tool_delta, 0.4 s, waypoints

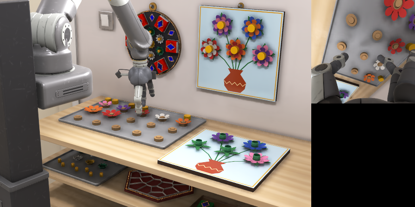R -57 630 1816, 2 100 1, 13 -2 99, 86, tips 0 -56 176, 30 125 157, 0 53 178, -30 125 157. Base. Camera 1527, 0 32 95, 100 -1 0

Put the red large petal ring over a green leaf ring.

R632585509499502473501t500500500i500500500m500500500r500500500 B500500500
